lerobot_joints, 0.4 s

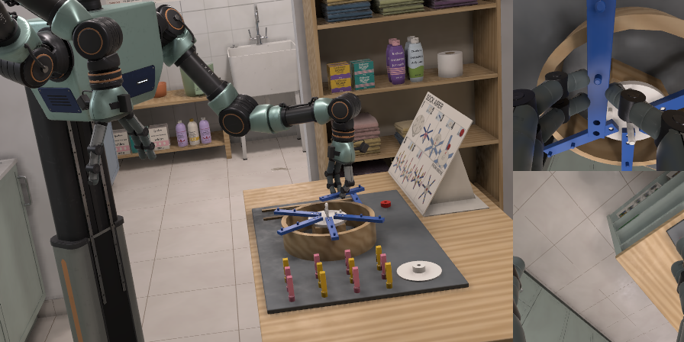R joints -17 143 117 -46 52 110, 431 -359 432, 0 0 -100, 0 100 0, 126, tips 0 -75 146, 12 74 147, -12 74 147. L joints 24 17 74 18 -106 143, 512 351 127, -13 -6 -99, 83 -55 -8, 12, tips 0 14 144, 12 -15 146, -12 -14 146. Torso joints 937. Base. Camera 1360 -1276 789, -54 79 -30, 84 53 -12
{"right_j1.pos": -16.8, "right_j2.pos": 143.0, "right_j3.pos": 117.4, "right_j4.pos": -46.4, "right_j5.pos": 52.4, "right_j6.pos": 110.3, "right_grip.pos": 100, "right_thumb_x.pos": 0.0, "right_thumb_y.pos": -74.9, "right_thumb_z.pos": 145.6, "right_index_x.pos": 11.5, "right_index_y.pos": 73.6, "right_index_z.pos": 146.7, "right_middle_x.pos": -11.5, "right_middle_y.pos": 73.6, "right_middle_z.pos": 146.7, "left_j1.pos": 24.3, "left_j2.pos": 16.9, "left_j3.pos": 74.3, "left_j4.pos": 18.3, "left_j5.pos": -106.4, "left_j6.pos": 143.1, "left_grip.pos": 9, "left_thumb_x.pos": 0.0, "left_thumb_y.pos": 14.3, "left_thumb_z.pos": 144.4, "left_index_x.pos": 11.5, "left_index_y.pos": -14.7, "left_index_z.pos": 146.4, "left_middle_x.pos": -11.5, "left_middle_y.pos": -14.4, "left_middle_z.pos": 146.2, "t1.pos": 937.1, "forward.pos": 0.0, "left.pos": 0.0, "turn_left.pos": 0.0}

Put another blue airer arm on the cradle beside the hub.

{"right_j1.pos": -16.5, "right_j2.pos": 142.8, "right_j3.pos": 117.6, "right_j4.pos": -46.7, "right_j5.pos": 52.6, "right_j6.pos": 110.6, "right_grip.pos": 100, "right_thumb_x.pos": 0.0, "right_thumb_y.pos": -74.9, "right_thumb_z.pos": 145.6, "right_index_x.pos": 11.5, "right_index_y.pos": 73.6, "right_index_z.pos": 146.8, "right_middle_x.pos": -11.5, "right_middle_y.pos": 73.6, "right_middle_z.pos": 146.8, "left_j1.pos": 31.3, "left_j2.pos": 14.1, "left_j3.pos": 61.3, "left_j4.pos": 14.4, "left_j5.pos": -100.6, "left_j6.pos": 147.8, "left_grip.pos": 0, "left_thumb_x.pos": 0.0, "left_thumb_y.pos": -8.2, "left_thumb_z.pos": 132.9, "left_index_x.pos": 11.5, "left_index_y.pos": 4.4, "left_index_z.pos": 138.3, "left_middle_x.pos": -11.5, "left_middle_y.pos": 4.7, "left_middle_z.pos": 138.2, "t1.pos": 937.1, "forward.pos": -0.2, "left.pos": -0.1, "turn_left.pos": 0.0}
